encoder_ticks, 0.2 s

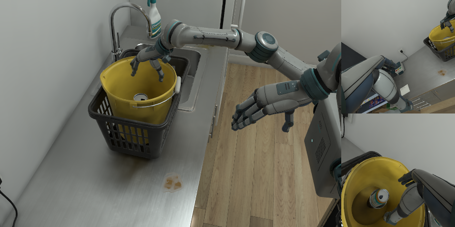R joints 116 26 81 52 -70 -91 63, 727 -209 304, 2 -4 -100, 98 -19 2, 91, tips 15 -6 122, 21 100 120, 4 101 123, -13 102 120, -29 99 100. L joints 146 54 104 88 35 150 155, 393 249 549, 13 0 -99, -99 0 -13, 93, tips 15 10 122, 21 -103 119, 4 -105 123, -13 -106 119, -28 -102 98. Torso joints 835. Camera 537 826 1100, 7 -72 -69, -99 -10 1
3367,2347,2965,2636,1249,1018,2760,91,15,-6,122,21,100,120,4,101,123,-13,102,120,-29,99,100,3711,2662,3232,3054,2443,3757,3810,93,15,10,122,21,-103,119,4,-105,123,-13,-106,119,-28,-102,98,835

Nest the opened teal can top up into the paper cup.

3433,2418,2966,2768,1261,973,2832,93,15,-10,122,21,103,119,4,105,123,-13,104,120,-29,101,98,3713,2660,3231,3053,2442,3758,3809,93,15,10,122,21,-103,119,4,-105,123,-13,-106,119,-28,-102,98,834
